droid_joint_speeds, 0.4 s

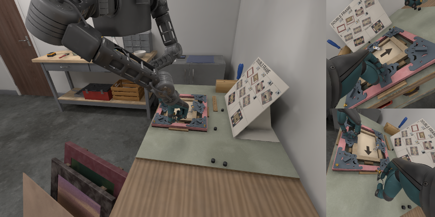R joints 78 67 -121 107 92 -27 -41, 401 -275 947, -3 -13 -99, 32 94 -14, 9, tips 18 30 107, 18 63 108, 6 45 63, -10 43 55. L joints 19 11 -94 102 -17 -102 105, 236 -60 892, 1 1 -100, -97 -26 -1, 7, tips 15 -36 124, 23 -58 125, 7 -58 125, -10 -42 56. Torso joints 550. Base. Camera 646 -840 1392, -41 75 -52, 89 45 -5

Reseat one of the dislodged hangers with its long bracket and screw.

[0.03, 0.02, -0.04, 0.11, -0.30, 0.04, 0.31, 1.00, -0.002, 0.000, 0.000, 0.000, 0.000, 0.000, 0.000, 0.000, 0.000, 0.000, 0.000, 0.000, 0.00, 0.00, 0.00, 0.00, 0.00, 0.00, 0.00, 1.00, -0.004, 0.026, 0.011, 0.003, -0.014, 0.005, 0.001, -0.014, 0.007, 0.000, 0.000, 0.000, 0.000, 0.000, 0.000, 0.000]
